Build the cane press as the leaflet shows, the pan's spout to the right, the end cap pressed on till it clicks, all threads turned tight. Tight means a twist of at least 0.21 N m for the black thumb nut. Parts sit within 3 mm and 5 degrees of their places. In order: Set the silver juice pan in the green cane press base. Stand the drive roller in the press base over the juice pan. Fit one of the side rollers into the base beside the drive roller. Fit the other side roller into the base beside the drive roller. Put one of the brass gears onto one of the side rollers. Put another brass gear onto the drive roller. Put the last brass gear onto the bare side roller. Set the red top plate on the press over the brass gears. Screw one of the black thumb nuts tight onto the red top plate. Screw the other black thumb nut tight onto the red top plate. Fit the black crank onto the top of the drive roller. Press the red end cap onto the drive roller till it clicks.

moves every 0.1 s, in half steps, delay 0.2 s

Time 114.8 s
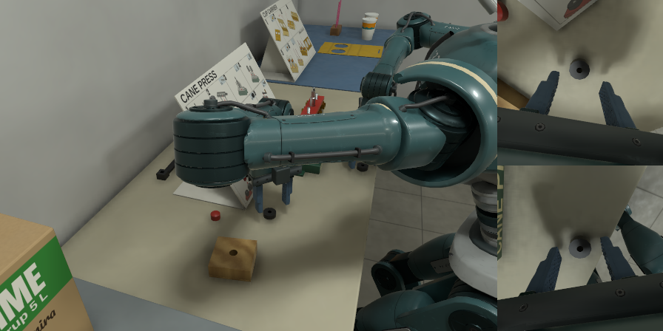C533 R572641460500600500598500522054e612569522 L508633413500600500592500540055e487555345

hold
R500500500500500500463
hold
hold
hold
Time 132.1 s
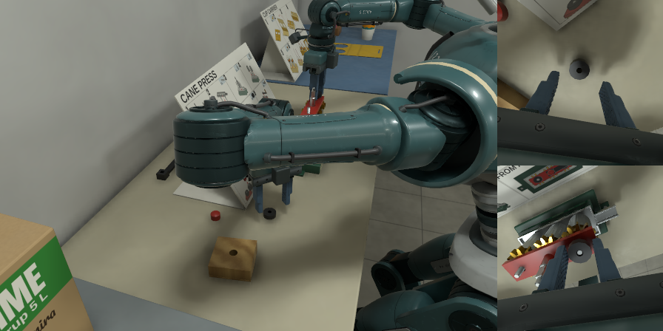C533 R543604494500600500541500591028e613554522 L508633413500600500592500540055e487555345

R500500500500508500500
R500500500500548500500
R500500500500592500500e502488499
R500500500498614501500
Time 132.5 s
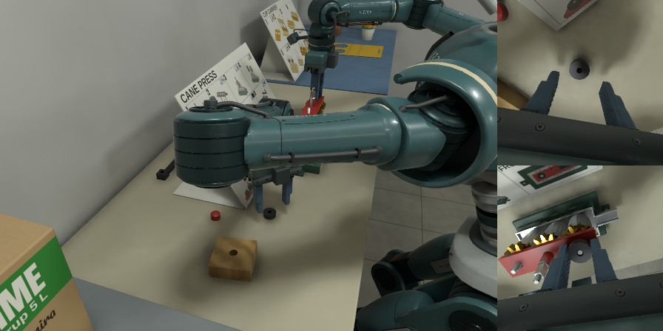C533 R543604494500600500561500579028e613554522 L508633413500600500592500540055e487555345

R500500500498616501500
R500500500498618501500
R500500500501618502500
R500500500501618502500e501484497
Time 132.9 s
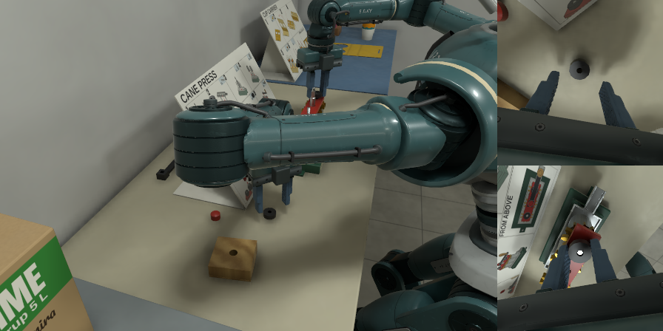C533 R544604494500600500599500515028e614552521 L508633413500600500592500540055e487555345

R500500500499618503500
R500500500499618503500
R500500500501616502500
R500500500501616502500
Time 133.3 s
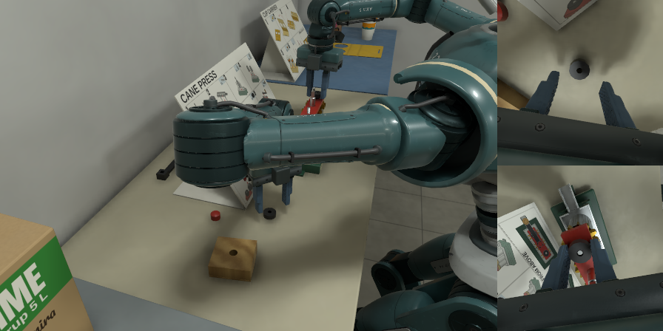C533 R544604494500600500575499434028e614550521 L508633413500600500592500540055e487555345

R500500500501618502500
R500500500501618502500e501484497
R500500500501616502500
R500500500501616502500
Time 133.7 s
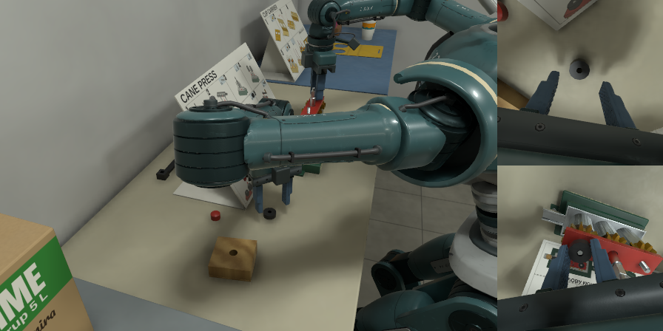C533 R544604494500600500487500401028e614547521 L508633413500600500592500540055e487555345

R500500500500618500500
R500500500498618501500
R500500500499618503500e502480495
R500500500500618500500
